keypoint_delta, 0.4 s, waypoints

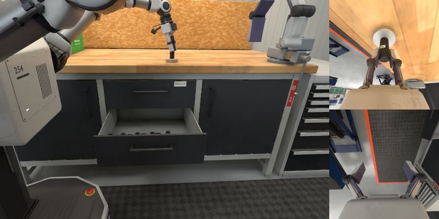R 183 27 357, 0 100 0, -7 0 100, 96. L 49 120 1160, 26 96 -13, 44 0 90, 25. Camera 627, 1 40 92, 100 -2 0

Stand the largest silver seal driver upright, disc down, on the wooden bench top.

R501500499500500500500500500 L500499501515500528485499467
